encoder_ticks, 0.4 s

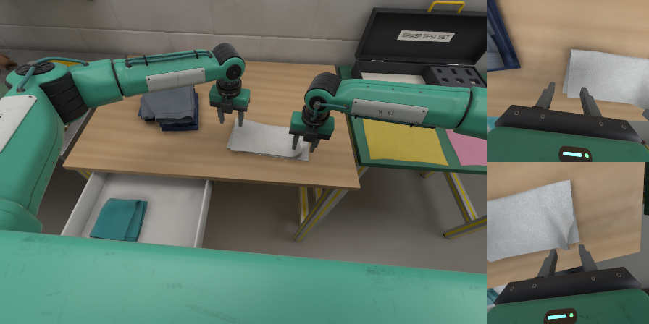R joints 81 36 -100 101 -100 77 -106, 564 -142 867, 0 0 -100, -12 -99 0, 44. L joints 78 25 -91 85 79 -83 53, 635 89 884, 0 0 -100, -13 -99 0, 51. Torso joints 661. Base. Head 5 57. Camera 126 6 1438, 54 5 -84, 9 -100 0
2973,2452,911,3198,907,2920,846,44,2934,2331,1016,3014,2948,1104,2654,51,661,0,0,2048,2104,2697

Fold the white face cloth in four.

2951,2432,889,3174,886,2888,851,44,2933,2331,1016,3014,2948,1105,2654,51,661,0,0,2048,2104,2697
